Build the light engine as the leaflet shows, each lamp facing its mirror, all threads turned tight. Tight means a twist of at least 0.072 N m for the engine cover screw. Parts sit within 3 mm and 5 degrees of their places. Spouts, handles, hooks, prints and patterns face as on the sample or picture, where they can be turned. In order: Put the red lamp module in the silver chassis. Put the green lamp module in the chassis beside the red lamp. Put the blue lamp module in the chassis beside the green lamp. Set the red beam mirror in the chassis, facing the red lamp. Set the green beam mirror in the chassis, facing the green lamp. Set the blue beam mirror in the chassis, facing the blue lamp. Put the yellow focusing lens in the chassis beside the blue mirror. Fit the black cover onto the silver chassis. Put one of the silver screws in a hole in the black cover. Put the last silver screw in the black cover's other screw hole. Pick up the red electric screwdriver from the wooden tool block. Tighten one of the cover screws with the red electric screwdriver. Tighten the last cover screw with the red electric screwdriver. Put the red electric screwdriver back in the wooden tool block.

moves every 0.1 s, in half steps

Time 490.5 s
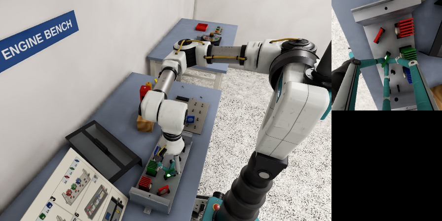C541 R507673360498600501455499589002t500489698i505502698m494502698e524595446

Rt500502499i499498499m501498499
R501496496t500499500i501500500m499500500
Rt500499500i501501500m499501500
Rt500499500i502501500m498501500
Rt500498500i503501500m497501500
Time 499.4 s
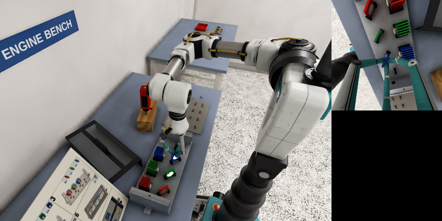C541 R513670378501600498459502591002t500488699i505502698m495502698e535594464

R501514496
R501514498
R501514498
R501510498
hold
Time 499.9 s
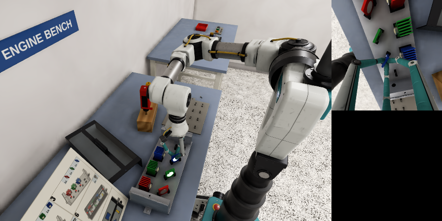C541 R513673378501600498459502591002t500488699i505502698m495502698e535596464

hold
Rt500512496i495492497m505491497
R501496498t500505499i498497499m502497499
Rt500499500i501500500m499500500
Rt500499500i501500500m499500500
Rt500499500i502501500m498501500
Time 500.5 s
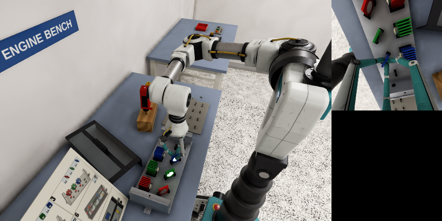C541 R513673378501600498459502591005t500486699i506503698m494503699e535596464

Rt500498500i502501500m498501500
Rt500497500i503502500m497502500
hold
Ri504502500m495503500
R500478500t500501500i504503501
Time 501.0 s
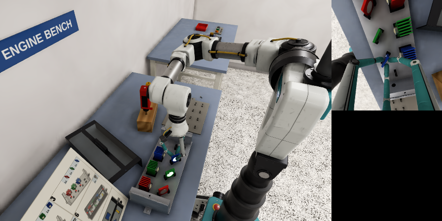C541 R513673378501600498459502591015t500483699i511505698m489506699e535596464

R501452504m496502501
R502440540501506498500i502502501
R503448580501514498500
R500464614502526499500
R502478629502536501500
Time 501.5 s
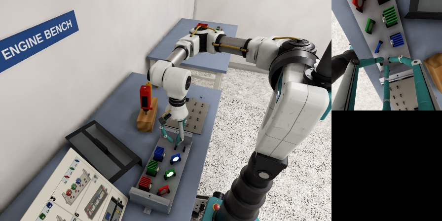C541 R513663389502600498465502594018t500484699i513508700m487508700e542591473

R502486631502544501500
R501492627502546501500
R501494625502548499500
R499496624502548499500
R497496626502550499500
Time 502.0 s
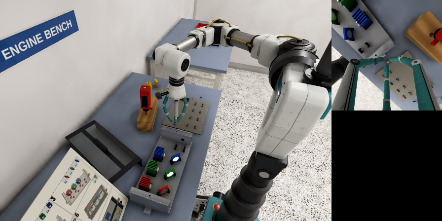C541 R513662417501600498498502600018t500484699i513508700m487508700e563588490

R495496625502548501500e597486547
R491496624502548501500
R489496625502548501500
R485498624502548501500
R480498625502548501500
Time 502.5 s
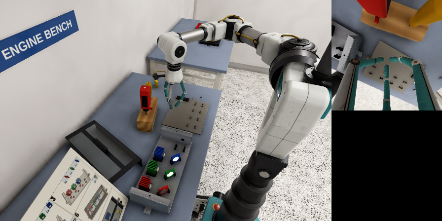C541 R511661447501600498536501593018t500484699i513508700m487508700e582586498

R476498624502548501500
R475496622502550501500
R471496621502550501500
R469496620502548501500
R465496621502548501500
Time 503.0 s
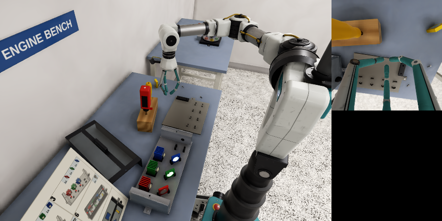C541 R505661473500600499567501574018t500484699i513508700m487508700e590586500

R461496620502548501500
R460496618502548501500e484490498
R458496617502548501500e474490495
R457498619504544501500e471498492
R457498619504540501500e461502489
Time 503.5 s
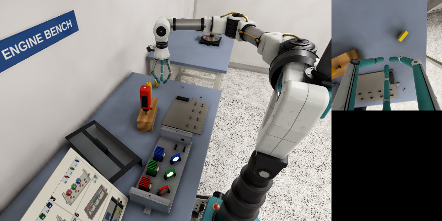C541 R496661499500600499588500547018t500484699i513508700m487508700e586584500

R462502610504532501500
R465504598502522501500
R473508578
R481510555
R490508530
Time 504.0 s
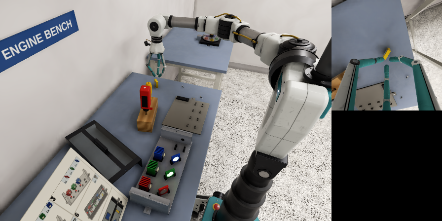C541 R490663518500600499593500536018t500484699i513508700m487508700e577585497

R496504514
hold
hold
hold
R502514494502500501500t500496500i504502500m496503500
R502532492502498501500t500493500i506503500m494504500
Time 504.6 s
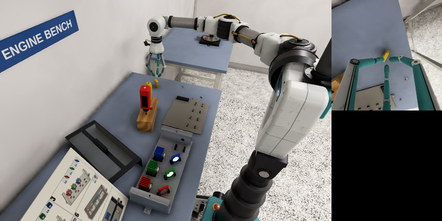C541 R490664519500600500593500536020t500483699i514508700m486508700e576586497

R504548493i505503500
R502550494502498501500
R501544496
R501534496
R503520497
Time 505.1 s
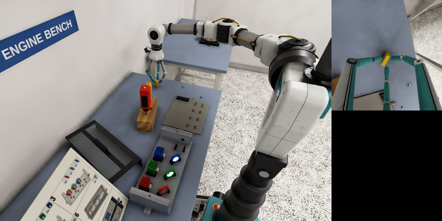C541 R490674519500600501593500537032t500477699i519511700m481511700e576590496

hold
hold
hold
hold
R501496498t500505500i495497500m505497500
Rt500511500i490494500m510494500
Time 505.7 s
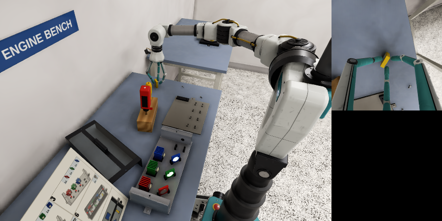C541 R490676519500600501593500537026t500480699i517510700m483510700e576591496

Rt500512500i490494500m510494500
Rt500503499i495497498m505497498
Rt500507496i491494495m509494495
Rt500513495i485490493m515490493
Rt500514495
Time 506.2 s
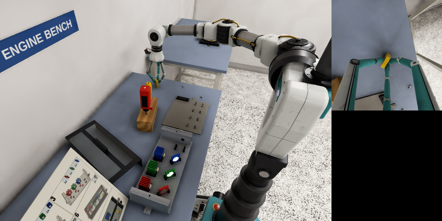C541 R490676519500600501593500537008t500486699i506506697m494506697e576591496

Rt500514495i491491496m509491496
Ri493490496m506491496
Rt500513496m506490497
Ri494489496
Ri489491495m511491495
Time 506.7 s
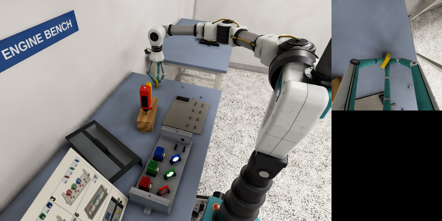C541 R490676519500600501593500537007t500486699i506505697m494505698e576591496

R502492494
R506474485
R514452471500498500500
R530442438499492502500
R545446404500486500500
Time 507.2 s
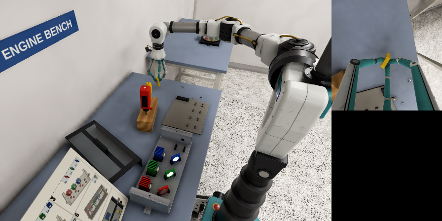C541 R493669513499600501592500539007t500486699i505506697m495506698e580588498

R556458380500480500500
R561466369500474500500
R561472367498472499500
R562474365499470498500
R560476365499470498500
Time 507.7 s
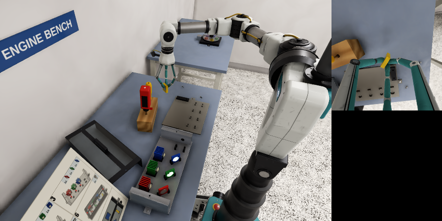C541 R505663486499600501583500556007t500486699i505506697m495506698e592586501

R556478362499470498500e516494502
R550478362498470499500e508490502
R547478359498470499500
R539480357498470499500
R535478356499470498500
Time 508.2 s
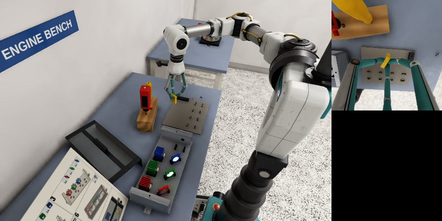C541 R514659456499600501569500573007t500486699i505506697m495506697e592584501

R529478357499470498500
R525478355499470498500
R519478356498470499500
R515480355498470499500e408494466
R513482354500470500500e398496457
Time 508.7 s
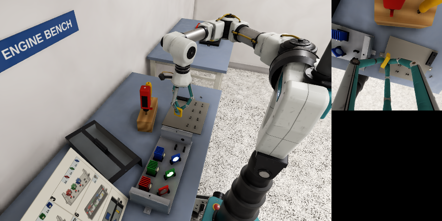C541 R518655426499600500551500586007t500486699i505506697m495506697e575584496

R511490354500472500500e387500442
R510504356500474500500
R509518361498476499500
R508538386498482499500
R507554415
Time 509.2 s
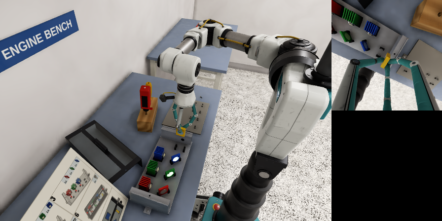C541 R520658398500600500535500594007t500486699i505506697m495506697e551586482

R504558449500496500500
R503552474
R503534488
hold
hold
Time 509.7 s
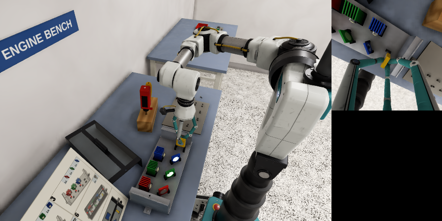C541 R520667394500600500534500594007t500486699i505506697m495506697e546592478

R501498498
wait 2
R499500498496498499500
R496502499490496497500
R496506501488494497500
R498510501
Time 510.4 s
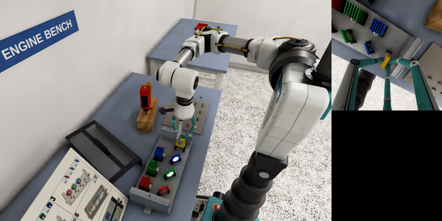C541 R520667394501600496532503595007t500486699i505506697m495506697e549594479

R499512498
R501514498
R501512498
R501512498
R501512496
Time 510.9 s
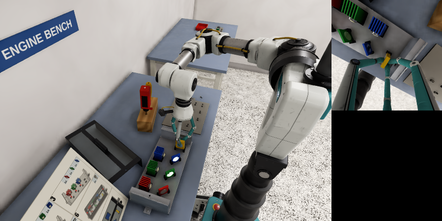C541 R519670394501600495531505595007t500486699i505506697m495506697e550596480

R501514496
R501514496
R501512498
hold
hold
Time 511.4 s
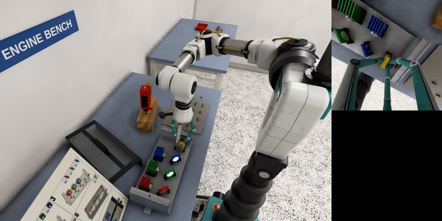C541 R520673394501600495531505595007t500486699i505506697m495506697e550597480

hold
R501498498t500508497i494494497m507494497
R501496498t500502499i498499499m502499499
Rt500499500i501500500m499500500
Rt500499500i501501500m499501500
R501496496t500498500i502501500m498501500
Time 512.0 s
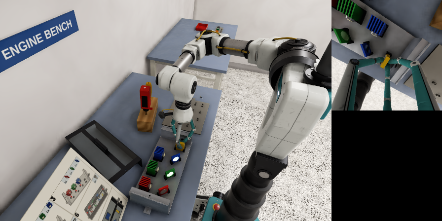C541 R519673394501600495531505595010t500484699i506507698m494507698e550597480

Rt500498500i502501500m498501500
Rt500497500i503501500m497501500
Rt500498500i505502500m495502500
R499484498t500500501i506502501m494502501
R497458497i506501501m494501501
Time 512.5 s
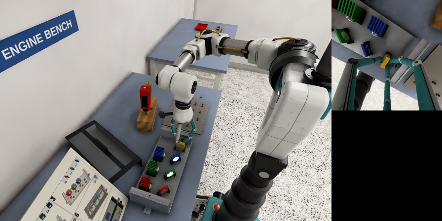C541 R519672394501600495531505595020t500481699i512509698m488509698e550597480

R472440495500504500500i504500501
R432438490502508499500i503500501m497500501
R394450486502514499500t500499500
R372462482502518499500e445470452
R364470483504520501500
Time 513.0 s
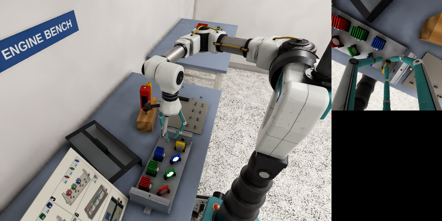C541 R505662392502600496538503593025t500481700i516509699m483509699e543591474

R362476483504522501500
R362480483503524503500
R362482483503524503500
R362482483503524503500
R360482482503522503500
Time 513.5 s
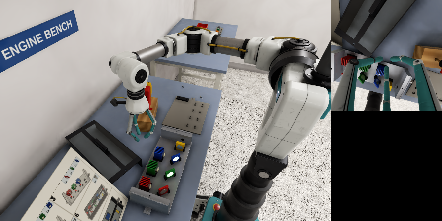C541 R475657390501600498553501585025t500480700i516509699m483509699e530586460

R362484483503522503500
R364486483503522503500
R374490484503520503500
R388494486503514503500
R409498490501510502500
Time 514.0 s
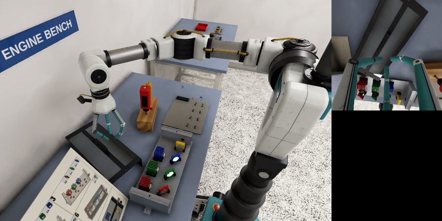C541 R446655387501600499565500576025t500480700i516509699m483509699e519583438

R434504492
R458508495
R478506496
hold
R499498498501500502500
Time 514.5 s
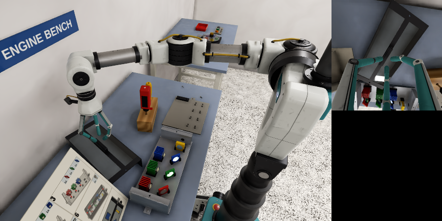C541 R437656386501600499567500575025t500480700i516509699m483509699e516583428

hold
hold
R504516499t500498499i503502500m498502500
R504536499501500502500
R506552500t500498500i502501500m498501500
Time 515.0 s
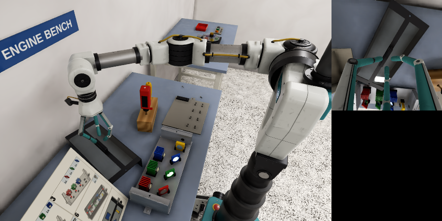C541 R437659386500600500567500575029t500479699i518511699m482511699e516584428

R504554499
R503548497
R503538497
R501522496
hold
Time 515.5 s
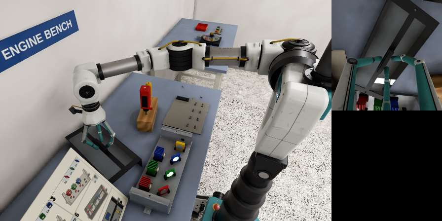C541 R437668386499600500567500575031t500478700i519511699m481511699e517589428

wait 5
R502498499
hold
hold
hold
Rt500503500i498499500m502499500
Rt500508500i493496500m507496500
Rt500511500i490494500m510494500
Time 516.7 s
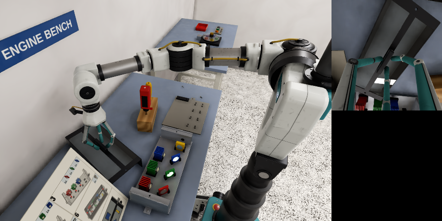C541 R437669386499600500567500575025t500481700i516510699m484509699e517589428

Rt500504498i495497498m505497498
Rt500512494i486491493m515491492
Rt500524489i472483485m529483484
Rt500530486i467480481m533479481
Ri474480484m525480485
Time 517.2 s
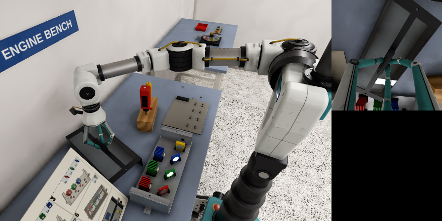C541 R437669386499600500567500575008t500486697i505507696m496507696e517589428

Rt500531487i474478485m524478486
Ri475477485m524477486
Rt500530488m524476485
Rt500529488i475476484m523476485
hold
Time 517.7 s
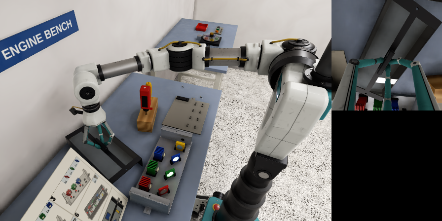C541 R437669386499600500567500575007t500486697i505507696m496507696e517589428

Ri476476484m522476485
R503492497
R503468497
R507440498t500531487i477475485m521475486
R516406500
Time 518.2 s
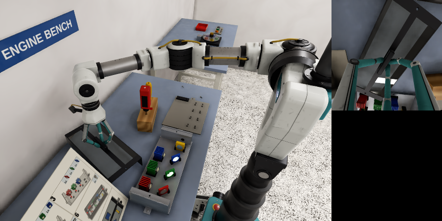C541 R437667386499600500567500575007t500486697i505506696m496506696e517587429

R531382502
R549372503i479475485m520475486
R565372505
R581382508501504498500
R591388508501508498500m519474487
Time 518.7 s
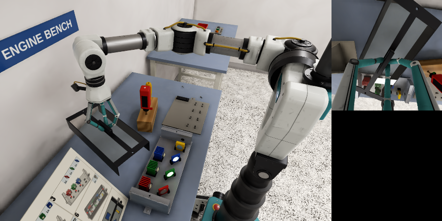C541 R447640388499600500567501574007t500485698i505506696m496506696e520575441

R598396506501516498500i480475486m518474487
R601398503501526498500
R603400495501534498500
R603400489501540498500i481475486m517474487e531440539
R601400478499544498500e533416530
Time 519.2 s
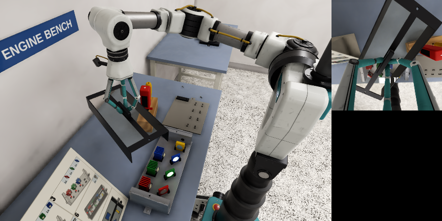C541 R468619388499600501580501561007t500485698i505505696m495505696e527565453

R599400471499544498500e536402520
R596400460501546498500t500533486i482474486m516474487e529410506
R594402453501544498500e524420494
R594410443501544498500i483474487m515473488e528412487
R596430437501544498500e528418483
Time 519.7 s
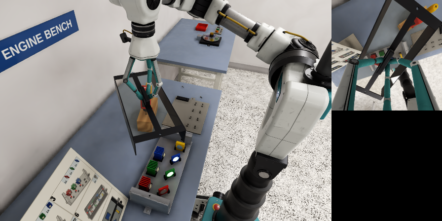C541 R489599380499600501595501532007t500484698i505505696m495505696e533545455

R592480438501546498500e518448488
R579538445499546498500i484474487m514473488e502490494
R554590461499546498500e491522504
R532620475498544499500i485474488m513473489
R516632488500544500500
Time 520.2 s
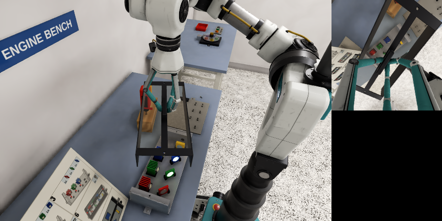C541 R503607370500600501600500499007t500484698i505505696m495504696e534541453

R508636492500544500500
R504636495500542500500i486473487
R501632496500536500500
R503616497500526500500
R503600497500516500500
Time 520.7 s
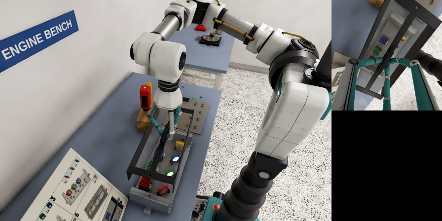C541 R504636370500600501596500471007t500483698i505504696m495504697e530553453

R503576497
R501558496
R501532498
hold
hold
